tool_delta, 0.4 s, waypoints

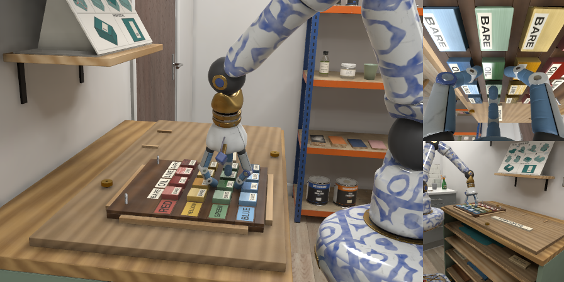R 44 361 930, 4 96 28, -79 -14 60, 41, tips 0 -30 147, 25 15 146, -23 13 145. Base. Camera 418, 1 28 96, 100 -3 0

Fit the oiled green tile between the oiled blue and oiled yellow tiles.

R500500497500500500505t500500500i506503502m499501500 B500500500
